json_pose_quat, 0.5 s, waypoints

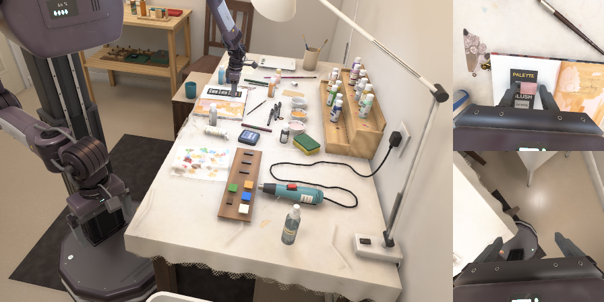R 403 -182 886, 0 0 -100, 0 -100 0, 110. L 53 718 781, 0 0 -100, 54 -84 -1, 47. Base. Camera 907 -369 1491, -50 61 -61, 75 66 5
{"right": {"position": [0.403, -0.182, 0.886], "rotation": [0.001, -1.000, 0.000, 0.001], "gripper": 0.110}, "left": {"position": [0.053, 0.718, 0.781], "rotation": [0.003, -0.960, -0.281, 0.001], "gripper": 0.047}, "base": [0.000, 0.000, 0.000]}

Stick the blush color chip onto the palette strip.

{"left": {"position": [0.052, 0.718, 0.781], "rotation": [0.002, -0.960, -0.281, 0.000], "gripper": 0.029}}
